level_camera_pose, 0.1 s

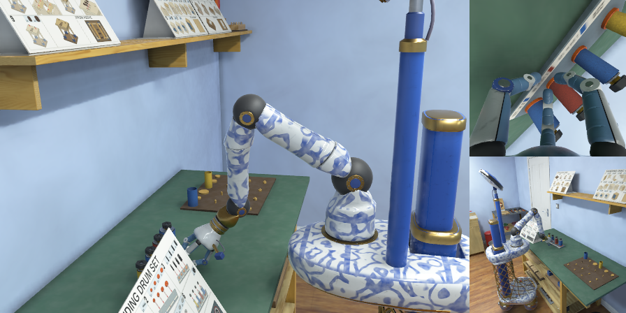R -181 729 1332, -71 71 -5, -70 -71 -4, 24, tips 0 -20 146, 17 10 146, -17 10 146. Base. Camera 772, -1 28 96, 100 3 0
R455682583429571495430429496024t500500500i500500500m500500500 B500500500

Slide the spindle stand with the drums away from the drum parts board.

R453685583429571495430429496024
